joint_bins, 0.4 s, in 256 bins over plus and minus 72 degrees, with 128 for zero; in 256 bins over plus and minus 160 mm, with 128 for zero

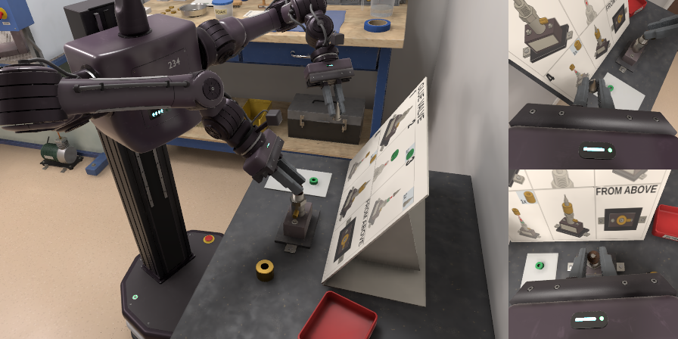R joints 121 28 -112 118 -50 -19 -29, 527 18 128, 63 33 -70, 47 -88 0, 21. L joints -36 88 60 131 -63 10 -79, 469 251 181, 57 -42 -71, -59 -80 0, 14. Torso joints 623. Base. Camera 937 -513 670, -57 57 -60, 74 67 -7

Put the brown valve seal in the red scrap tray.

131 132 129 123 125 134 126 41 128 129 128 128 128 128 128 27 127 128 128 128
